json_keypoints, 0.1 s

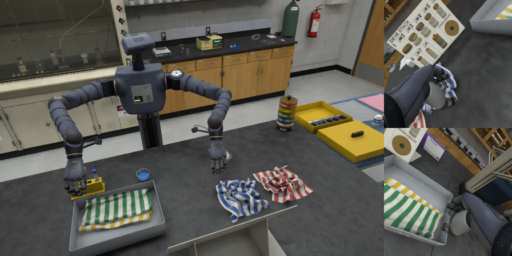R 749 -262 158, 10 0 -99, 99 5 10, 26, tips 15 26 124, 21 67 125, 4 67 125, -12 67 121, -28 69 109. L 671 319 98, 1 0 -100, -99 15 -1, 39, tips 15 -20 125, 21 -74 125, 4 -73 125, -13 -74 122, -27 -76 109. Base. Camera 1571 98 899, -84 12 -52, 17 98 -5
{"right": {"points": [736.3, -262.2, 277.0, 725.9, -263.2, 155.3, 771.2, -261.0, 160.0], "thumb": [15.1, 26.3, 124.5], "index": [21.0, 67.0, 125.0], "middle": [4.1, 66.9, 125.5], "ring": [-12.4, 67.1, 121.4], "little": [-27.9, 69.0, 109.0]}, "left": {"points": [669.4, 318.9, 218.1, 641.9, 323.0, 97.8, 699.9, 314.5, 98.5], "thumb": [14.9, -19.9, 124.5], "index": [21.1, -73.7, 125.3], "middle": [3.7, -73.5, 125.4], "ring": [-12.8, -74.0, 121.7], "little": [-27.4, -75.9, 109.4]}, "base": [0.0, 0.0, 0.000]}

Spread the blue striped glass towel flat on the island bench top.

{"right": {"points": [736.3, -262.4, 277.2, 725.6, -263.5, 155.5, 771.4, -261.2, 160.2], "thumb": [15.1, 25.8, 124.3], "index": [20.7, 67.3, 125.0], "middle": [4.2, 66.6, 125.3], "ring": [-12.8, 67.0, 121.4], "little": [-27.8, 69.1, 109.0]}, "left": {"points": [665.5, 353.5, 196.9, 637.5, 357.3, 76.7, 695.6, 349.6, 77.2], "thumb": [15.1, -19.6, 124.5], "ring": [-12.8, -74.6, 121.6], "little": [-27.3, -76.1, 109.4]}}
